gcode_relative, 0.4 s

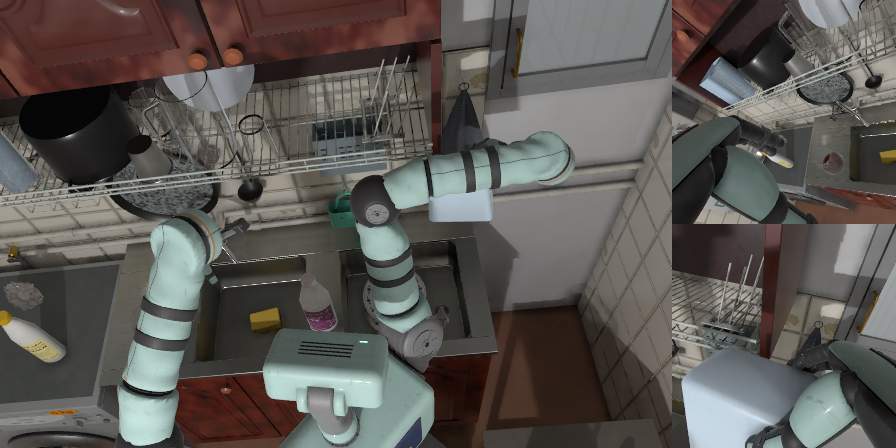R 91 -515 1584, 44 39 -81, 60 -80 -6, 62, tips 13 5 104, 18 79 106, 3 79 105. L 280 -9 1706, 0 0 -100, -100 0 0, 81, tips 13 10 103, 18 -89 104, 3 -89 105. Camera -302 108 2485, 47 -33 -82, -72 -68 -14

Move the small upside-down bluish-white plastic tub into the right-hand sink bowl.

T1 G91 G1 X-27.9 Y-52.8 Z-69.8 A0.9 B3.9 C-4.3 S46.7
T2 G91 G1 X-1.0 Y-0.2 Z0.4
